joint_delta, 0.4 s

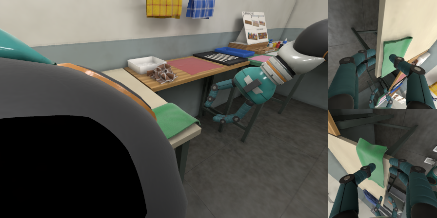R joints 30 100 -63 126 -130 15 53, 368 -346 842, 51 34 -79, -82 -8 -56, 30, tips 0 -24 146, 12 23 147, -12 23 147. L joints 99 14 -109 118 -146 74 145, 341 -87 836, 56 -24 -79, 82 8 56, 30, tips 0 24 146, 12 -23 147, -12 -23 147. Torso joints 487. Base. Head -33 34. Camera 182 -48 1062, 69 -45 -56, -55 -84 0

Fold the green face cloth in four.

R548506444482620472397501t500499500i500500500m500500500 L502511504503502488494500t500500500i500500500m500500500 B500500500 E501500
